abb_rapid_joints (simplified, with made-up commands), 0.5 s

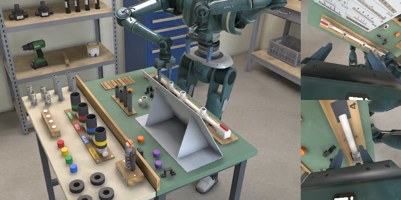R joints 76 26 -113 124 -117 75 34, 273 -69 68, 0 -1 -100, -94 34 0, 50. L joints -34 130 43 118 120 -77 50, 383 242 344, 0 0 -100, 0 -100 0, 110. Torso joints 490. Base. Camera 1554 1145 997, -59 -61 -52, -72 69 1
T_ROB_R: MoveAbsJ [75.7,26.3,-112.7,123.7,-117.4,74.6,34.0], v10, fine, tool0;
T_ROB_R: g_MoveTo 49.6;
T_ROB_L: MoveAbsJ [-34.4,130.2,43.5,117.6,119.7,-76.9,50.1], v10, fine, tool0;
T_ROB_L: g_MoveTo 110.0;
Set_torso [489.6];
Set_base [0.0,0.0,0.0];

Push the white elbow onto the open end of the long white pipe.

T_ROB_R: MoveAbsJ [78.3,23.8,-99.9,111.2,-101.7,82.7,66.3], v200, fine, tool0;
T_ROB_R: g_MoveTo 49.7;
T_ROB_L: MoveAbsJ [-34.5,130.2,43.4,117.6,119.6,-76.8,50.2], v10, fine, tool0;
